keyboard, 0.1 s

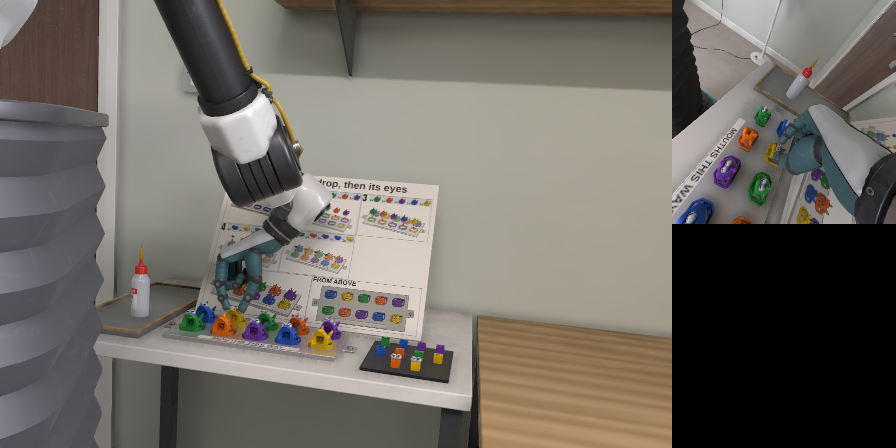R -158 291 1042, -5 99 -16, -99 -2 17, 5, tips 15 32 125, 16 60 125, 6 44 71, -9 40 63, -21 39 57. Base. Camera 336, 1 13 99, 100 -6 0

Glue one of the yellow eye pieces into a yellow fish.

> f1 s1 i2 j1 x5 index 0 1 0
